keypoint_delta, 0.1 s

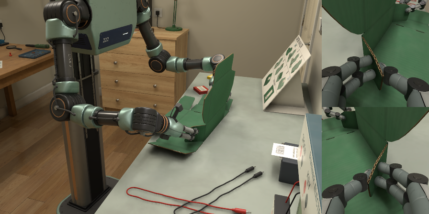R 107 548 1016, 66 48 58, 63 6 -77, 0, tips 0 -9 145, 12 11 147, -12 5 145. L 251 549 1285, -12 47 -87, -99 -6 10, 1, tips 0 8 144, 12 -12 146, -12 -6 144. Base. Camera 601, 0 41 91, 100 0 0

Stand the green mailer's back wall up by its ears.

R514501488483497517486498520t500525485i500477490m500482491 L517502495478495503477496499t500478487i500519492m500515494 B500500500
